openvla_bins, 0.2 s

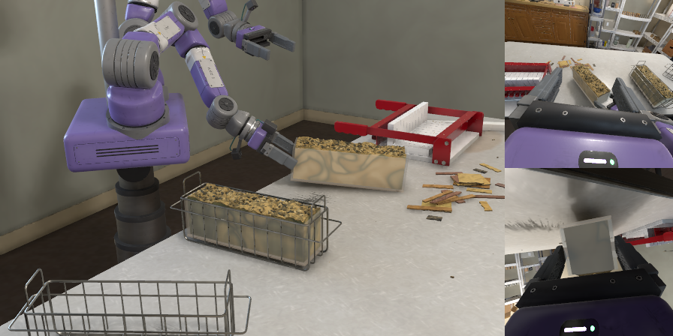R 109 -30 1648, 85 52 5, 16 -35 92, 90. L 73 -327 1715, 71 44 -55, -70 34 -63, 94. Camera 629, -4 -94 -35

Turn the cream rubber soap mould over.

126 138 132 128 129 124 219 128 128 128 128 128 128 255
